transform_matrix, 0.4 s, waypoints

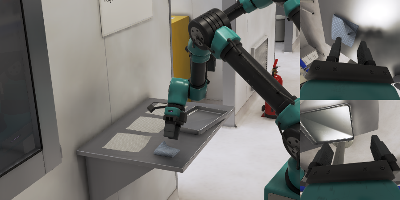R 652 -313 200, 0 0 -100, 0 -100 0, 94. L 594 82 51, -9 52 -85, 14 -84 -53, 42. Camera -325 1479 773, 55 -77 -32, -82 -57 -5
right matrix: 1.000 0.000 0.000 0.652 0.000 -1.000 0.000 -0.313 0.000 0.000 -1.000 0.200; gripper: 0.094
left matrix: 0.986 0.139 -0.087 0.594 0.164 -0.838 0.520 0.082 -0.001 -0.527 -0.850 0.051; gripper: 0.042

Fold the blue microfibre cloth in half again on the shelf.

left matrix: 0.942 0.333 -0.037 0.586 0.335 -0.933 0.129 0.105 0.008 -0.134 -0.991 0.086; gripper: 0.050
